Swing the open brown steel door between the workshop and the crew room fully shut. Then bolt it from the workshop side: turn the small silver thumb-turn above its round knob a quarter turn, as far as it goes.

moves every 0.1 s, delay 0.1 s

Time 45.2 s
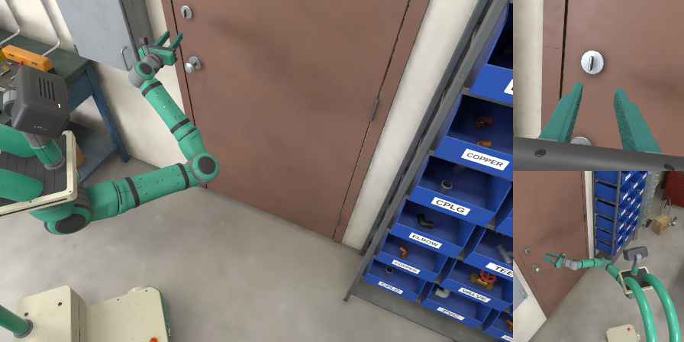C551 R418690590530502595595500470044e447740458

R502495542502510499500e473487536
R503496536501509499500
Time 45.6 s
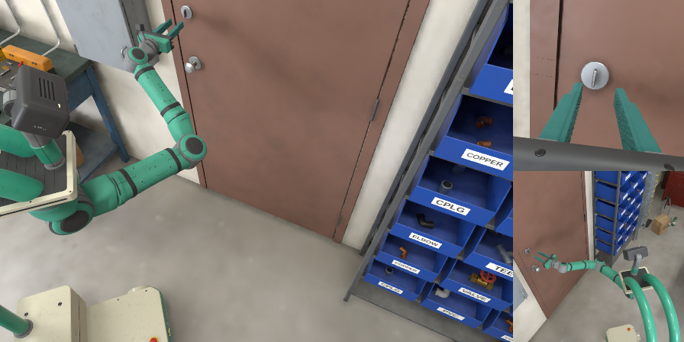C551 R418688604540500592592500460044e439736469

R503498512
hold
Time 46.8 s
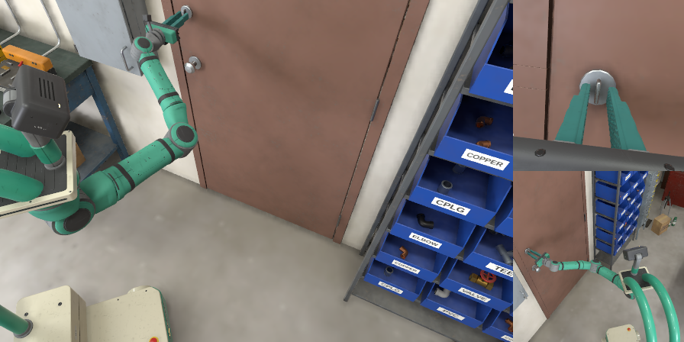C551 R423689620544500590590500456024e431730477

R503499504
hold
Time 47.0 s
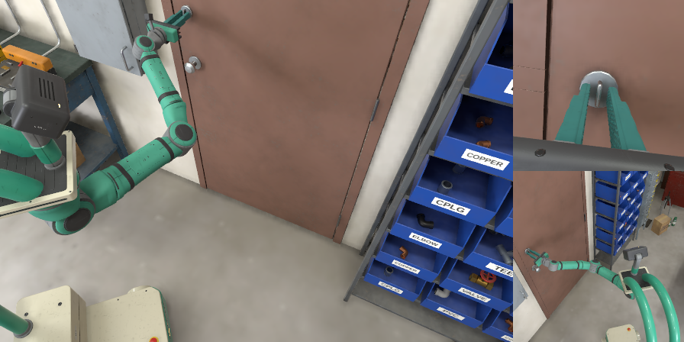C551 R424689622544500590590500456024e430730478

hold
R500500500500500500476
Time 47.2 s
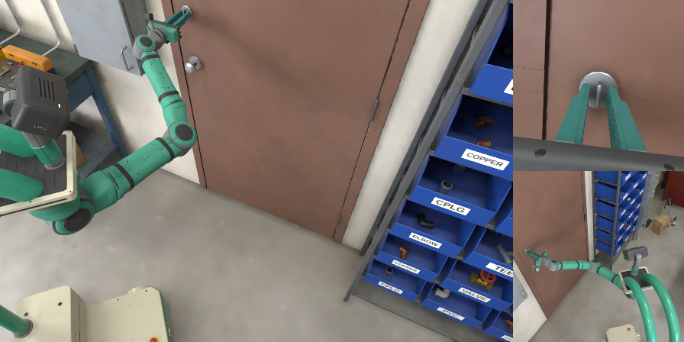C551 R424689622544500590590500456024e430729478

hold
hold
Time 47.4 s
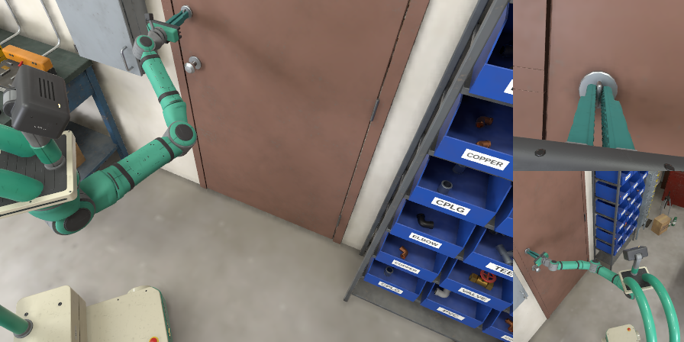C551 R424689622544500590590500456005e430730478

hold
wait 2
R501500500507500515500
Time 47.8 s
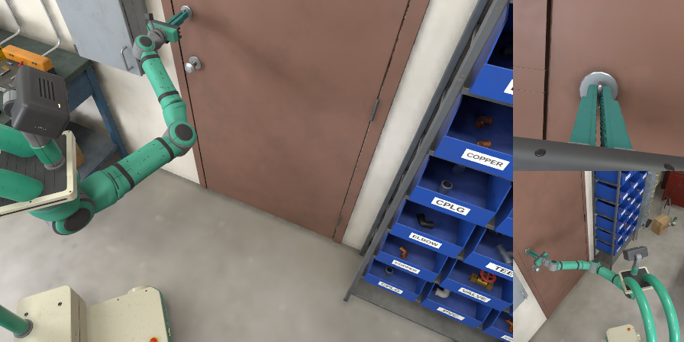C551 R424689622544500590590500456006e430730478

R501500500514500531500
R501499500520500542500e477528507
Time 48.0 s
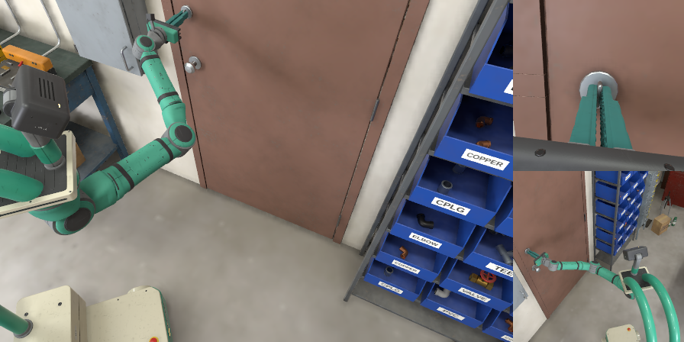C551 R424689622544500590587524457006e426734480

R501499500523500548500e473528508
R501499500524500550500e470528508
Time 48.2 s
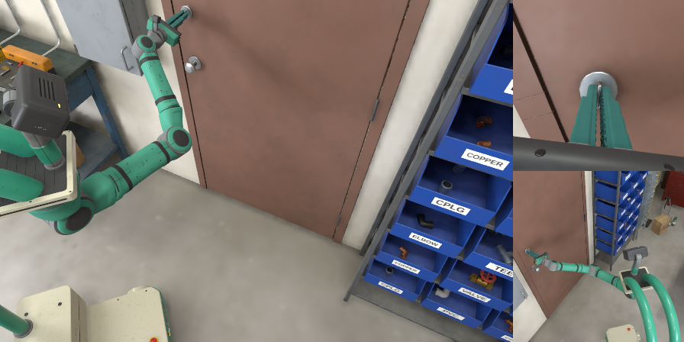C551 R424689622544500590578550462006e424737480

R501500500524500550500e468526508
R501500500523500548500e469522507
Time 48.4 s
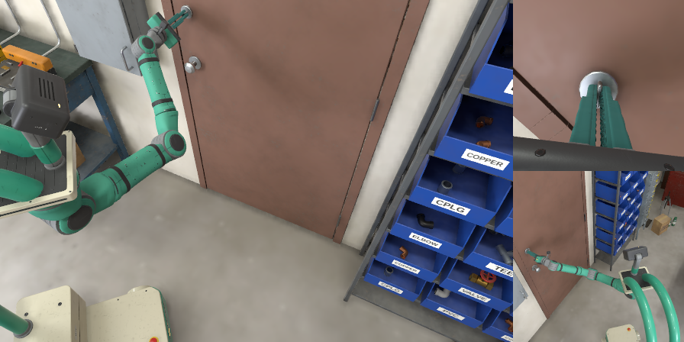C551 R424689622544500590553580474006e417743482

R501500500521500543500e472517506
R502500500516501533500
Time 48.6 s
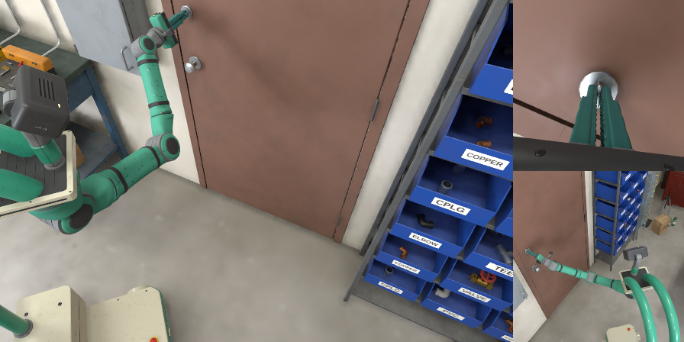C551 R424689622543500590515599493006e408750484

R502501499511501522500
R502501499505501511500
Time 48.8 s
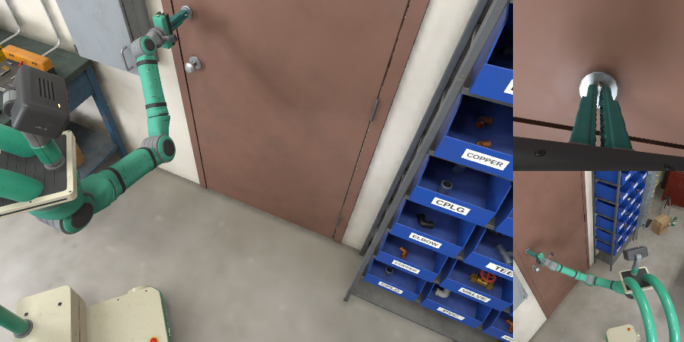C551 R424689622543500590498600501006e404751485

hold
hold
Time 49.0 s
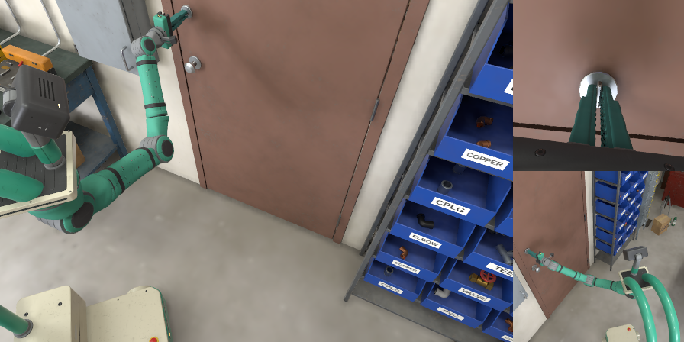C551 R424689622543500590497600502007e404752485

R502501500501501503515
hold
hold
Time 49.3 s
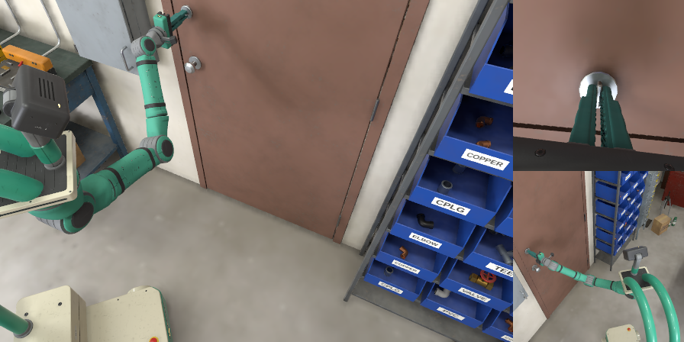C551 R424689622544500590496600502015e404752485

hold
R498499498501500500540
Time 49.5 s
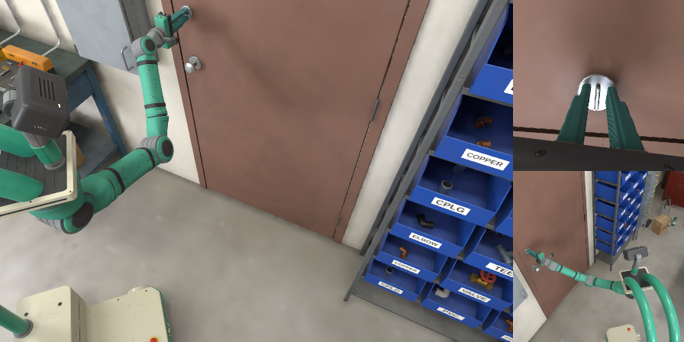C551 R424689622544500590495600502022e404752485

R495499491500500500540
R491500482500500500518
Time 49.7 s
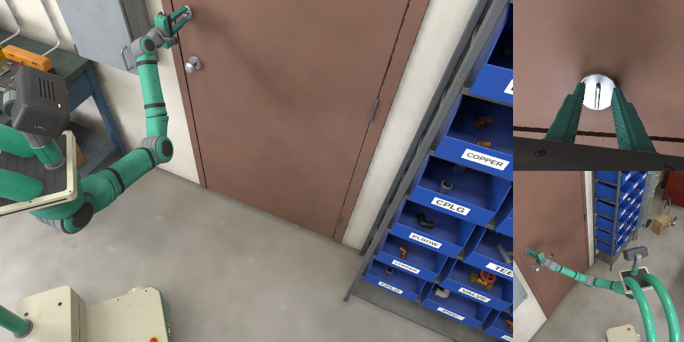C551 R424689622544500590495600503062e403753485

R486500471
R482501463
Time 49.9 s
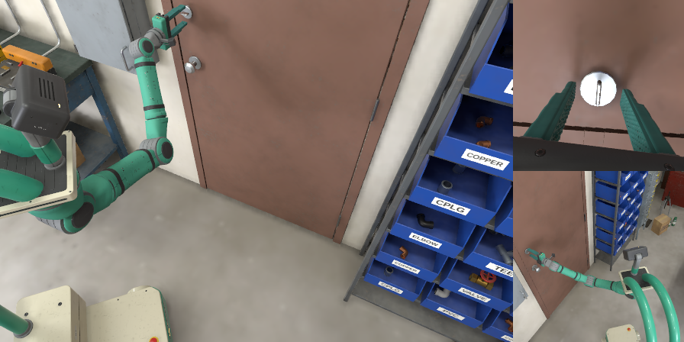C551 R422689618544500590495600503069e403754484

R481500462e501520489
R483500466
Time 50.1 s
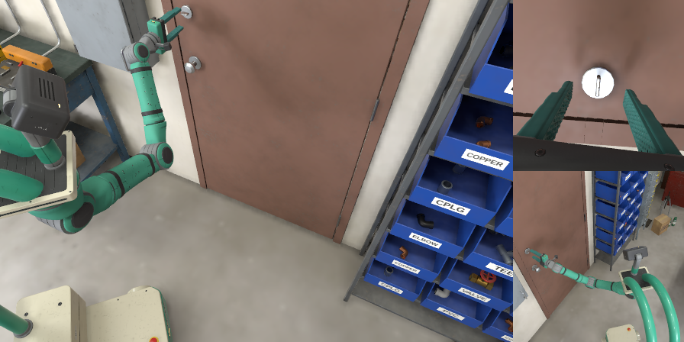C551 R418689611544500590495600503070e403759482

R488499472
R490500479
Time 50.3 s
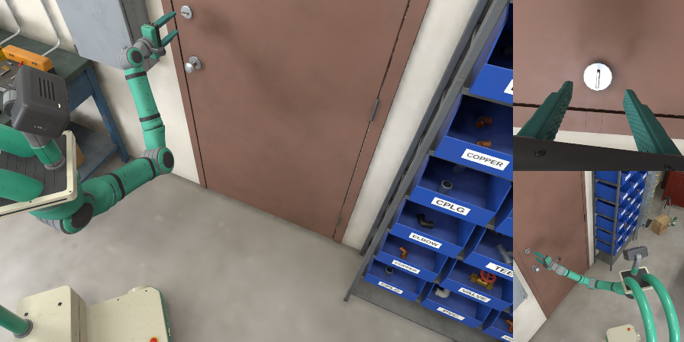C551 R415689603544500590495600503070e403763479

R494500486
R496500492
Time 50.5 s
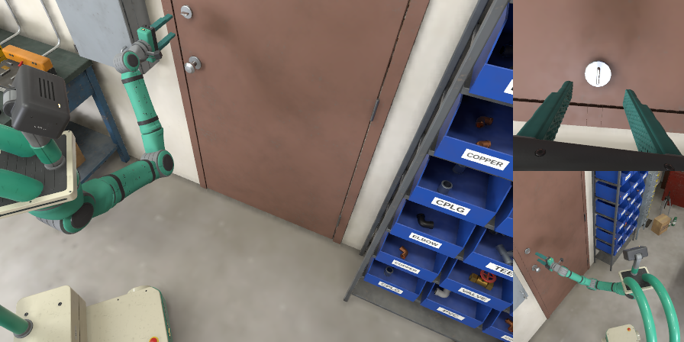C551 R412689598544500590495600503070e402766478

R498500496
hold
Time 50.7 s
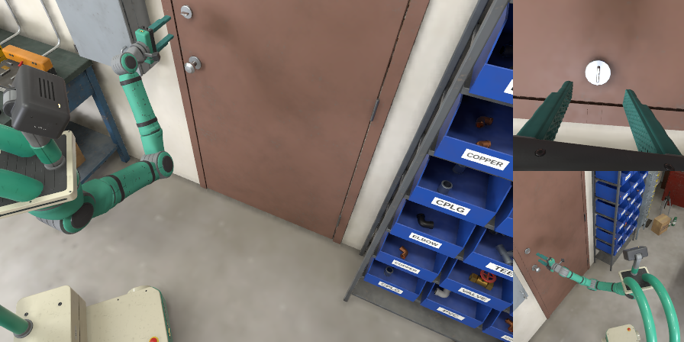C551 R411689596544500590495600503070e402766478

hold
hold
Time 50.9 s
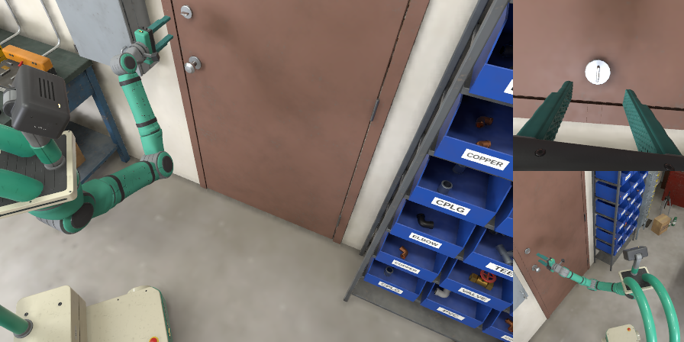C551 R411689596544500590495600503070e402766478

hold
hold
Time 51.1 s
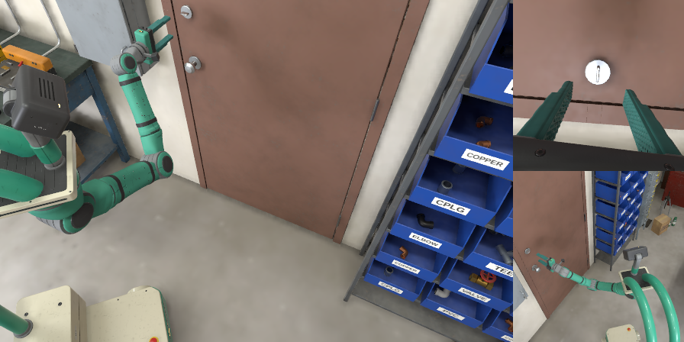C551 R411689596544500590495600503070e402766478

hold
hold
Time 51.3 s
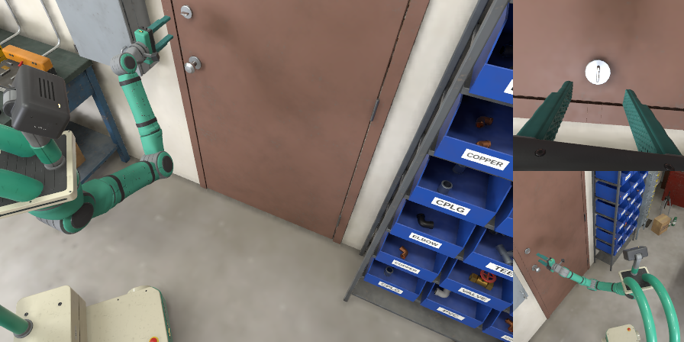C551 R411689596544500590495600503070e402766478

hold
hold
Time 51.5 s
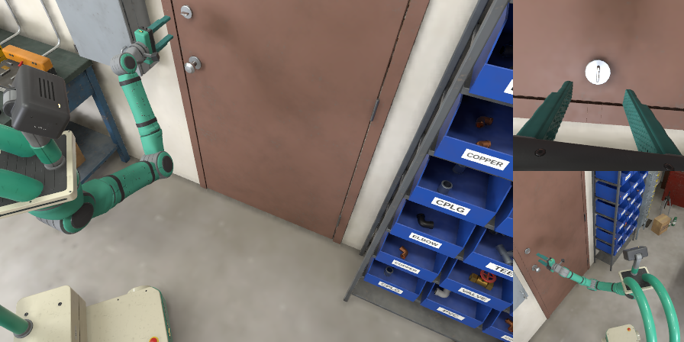C551 R411689596544500590495600503070e402766478

hold
hold
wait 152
done
